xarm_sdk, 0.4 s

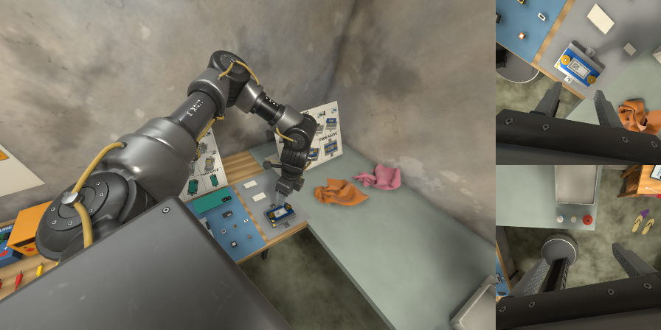R 460 -387 447, 0 0 -100, 0 -100 0, 110. L 504 265 142, 0 0 -100, 99 16 0, 55. Base. Head 46 44. Camera 107 59 717, 50 52 -70, 72 -70 0
right.set_servo_cartesian([460.2, -386.5, 446.9, -180.0, 0.0, 0.0])
right.set_gripper_position(850)
left.set_servo_cartesian([504.0, 264.6, 142.0, -180.0, 0.2, 98.9])
left.set_gripper_position(427)
base.move(0.0, 0.0, 0.0)
head.move(45.9, 44.1)

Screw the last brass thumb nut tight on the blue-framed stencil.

finish()
